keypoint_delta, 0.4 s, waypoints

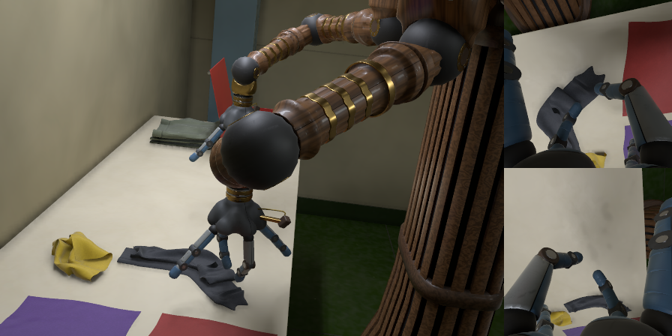R 6 561 1564, 0 100 -1, 35 -1 -94, 35, tips 0 -27 179, 143 0 160, 0 27 179, -143 0 161. L 17 656 1086, 1 100 -2, 48 -2 -88, 40, tips 0 30 179, 146 0 158, 0 -30 179, -146 0 157. Base. Camera 739, 3 35 94, 100 -9 0

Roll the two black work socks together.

R500500500498500504501500496t500500500i503500497m500500500r496500496 L505563502494501507499498499t500501500m500499500r500500500 B500500500
